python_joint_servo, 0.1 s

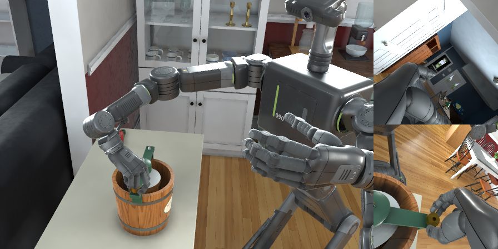R joints 84 27 -89 52 123 -90 -98, 530 -162 242, 0 0 -100, -52 86 0, 25, tips 15 28 125, 24 67 126, 6 67 126, -10 41 66, -21 39 59. L joints 52 37 13 101 84 -64 72, 504 303 679, 25 -96 16, -96 -27 -11, 96, tips 15 12 123, 21 -106 124, 4 -106 125, -13 -107 122, -28 -104 102. Torso joints 337. Base. Camera 898 631 964, -49 -71 -50, -83 55 4
right.servo_j([1.472, 0.469, -1.545, 0.903, 2.146, -1.569, -1.706])
right.gripper.move(0.025)
right.move_thumb(0.015, 0.028, 0.125)
right.move_index(0.024, 0.067, 0.126)
right.move_middle(0.006, 0.067, 0.126)
right.move_ring(-0.010, 0.041, 0.066)
right.move_little(-0.021, 0.039, 0.059)
left.servo_j([0.906, 0.652, 0.231, 1.758, 1.460, -1.124, 1.259])
left.gripper.move(0.096)
left.move_thumb(0.015, 0.012, 0.123)
left.move_index(0.021, -0.106, 0.124)
left.move_middle(0.004, -0.106, 0.125)
left.move_ring(-0.013, -0.107, 0.122)
left.move_little(-0.028, -0.104, 0.102)
torso.move(0.337)
base.move(0.000, 0.000, 0.000)

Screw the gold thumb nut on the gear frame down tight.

right.servo_j([1.479, 0.542, -1.572, 1.015, 2.170, -1.434, -1.559])
right.gripper.move(0.008)
right.move_thumb(0.016, 0.036, 0.123)
right.move_index(0.023, 0.062, 0.125)
right.move_middle(0.006, 0.064, 0.125)
right.move_ring(-0.010, 0.041, 0.063)
right.move_little(-0.021, 0.039, 0.056)
left.servo_j([0.905, 0.651, 0.232, 1.759, 1.460, -1.124, 1.259])
